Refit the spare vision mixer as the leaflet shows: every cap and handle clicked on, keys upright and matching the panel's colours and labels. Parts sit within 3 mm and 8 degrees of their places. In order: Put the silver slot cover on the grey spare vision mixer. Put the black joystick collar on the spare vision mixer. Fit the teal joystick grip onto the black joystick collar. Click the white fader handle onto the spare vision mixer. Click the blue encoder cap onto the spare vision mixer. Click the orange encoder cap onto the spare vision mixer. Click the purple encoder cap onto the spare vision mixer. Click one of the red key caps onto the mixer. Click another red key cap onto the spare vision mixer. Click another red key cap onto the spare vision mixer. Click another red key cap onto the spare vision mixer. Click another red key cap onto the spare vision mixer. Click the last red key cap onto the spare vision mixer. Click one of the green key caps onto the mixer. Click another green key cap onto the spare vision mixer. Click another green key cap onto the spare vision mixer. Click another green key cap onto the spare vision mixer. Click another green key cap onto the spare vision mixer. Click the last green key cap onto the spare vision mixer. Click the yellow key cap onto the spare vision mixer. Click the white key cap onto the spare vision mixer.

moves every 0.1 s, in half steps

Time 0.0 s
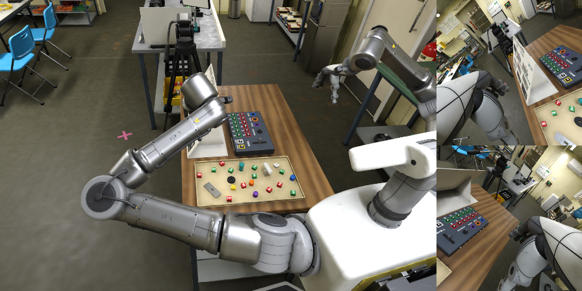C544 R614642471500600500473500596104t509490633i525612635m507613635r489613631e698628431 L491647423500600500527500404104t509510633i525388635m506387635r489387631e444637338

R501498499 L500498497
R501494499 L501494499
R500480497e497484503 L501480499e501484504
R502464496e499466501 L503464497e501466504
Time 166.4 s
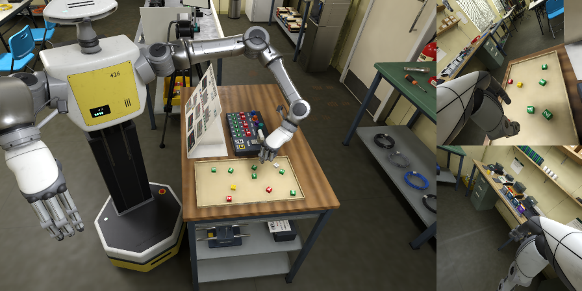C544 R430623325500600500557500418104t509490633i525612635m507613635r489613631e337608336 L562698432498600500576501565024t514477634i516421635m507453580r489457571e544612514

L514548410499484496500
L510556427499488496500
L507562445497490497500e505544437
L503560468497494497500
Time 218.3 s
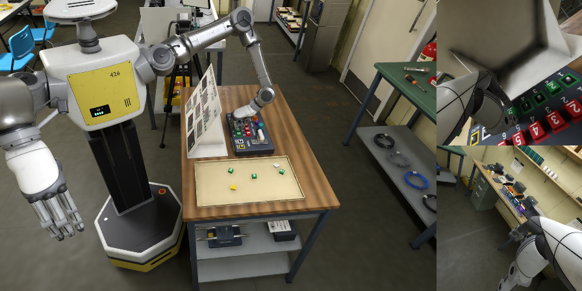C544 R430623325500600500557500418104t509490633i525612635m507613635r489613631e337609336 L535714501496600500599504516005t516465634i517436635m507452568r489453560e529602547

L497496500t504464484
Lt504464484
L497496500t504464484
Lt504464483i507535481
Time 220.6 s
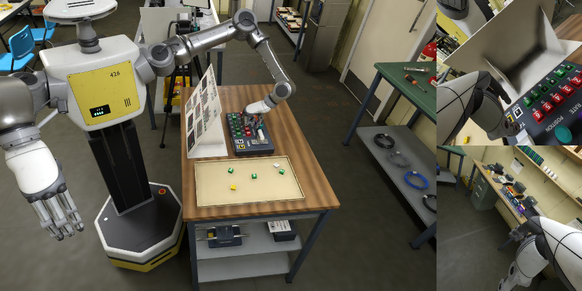C544 R430623325500600500557500418104t509490633i525612635m507613635r489613631e337609336 L549695483497600500600503496025t514478634i516421636m507453580r489457571e534604540

L563476412500526497500e548536406
L563488412500526497500e544540399
L563496412500528497500e539540390
L562504413500528497500
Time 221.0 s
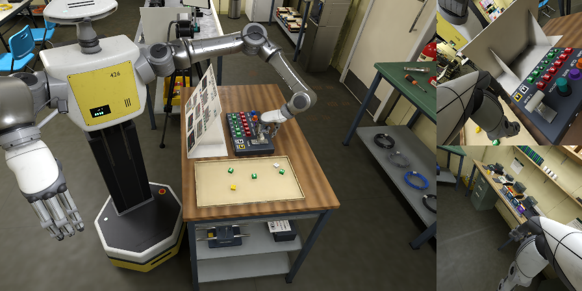C544 R430623325500600500557500418104t509490633i525612635m507613635r489613631e337609336 L564693464498600500597502477025t514478634i516421636m507453580r489457571e543611520

L562516413500528497500
L560532417500526497500
L557546422500524494500
L548560433500520494500
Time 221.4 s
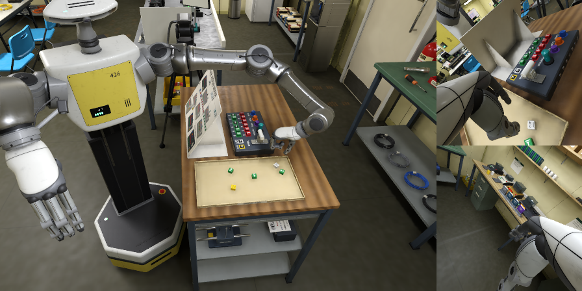C544 R430623325500600500557500418104t509490633i525612635m507613635r489613631e337608336 L577701447498600500592502460025t514478634i516421636m507453580r489457571e547622495

L533568449499516496500
L519568470499512496500
L511560485
L503546495
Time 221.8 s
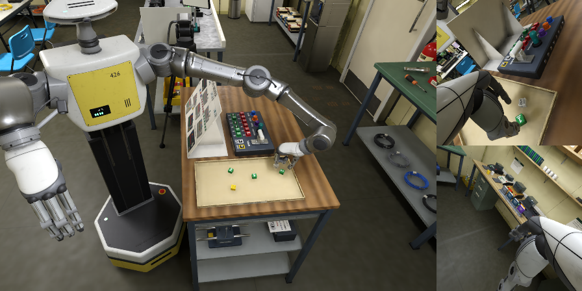C544 R430623325500600500557500418104t509490633i525612635m507613635r489613631e337608336 L582714441499600500589501454025t514478634i516421636m507453580r489457571e545635479

L499530499500502497500
L499516501
hold
hold
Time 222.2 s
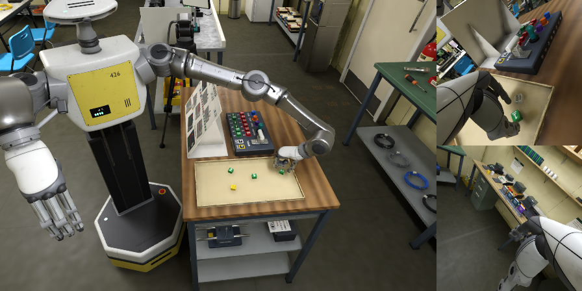C544 R430623325500600500557500418104t509490633i525612635m507613635r489613631e337608336 L582718441499600500588501453025t514478634i516421636m507453580r489457571e544639476

hold
hold
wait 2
L494496503
hold
